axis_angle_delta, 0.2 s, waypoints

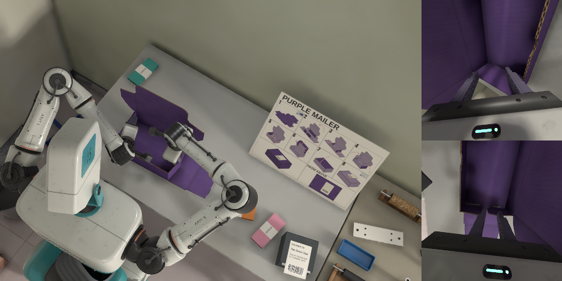R 431 -110 77, 17 1 -99, 98 3 17, 32. L 427 102 60, 60 33 -72, -74 -9 -66, 79. Base. Camera -180 -405 1686, 40 13 -91, 48 -87 9

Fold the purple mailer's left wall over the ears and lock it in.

right position: 0.0 -0.1 -1.0; rotation: -0.03 1.00 -0.06 0.8; gripper: 3.2
left position: -0.1 0.4 -2.2; rotation: 0.19 0.83 -0.52 2.2; gripper: 8.0
base: 0.0 0.0 0.0
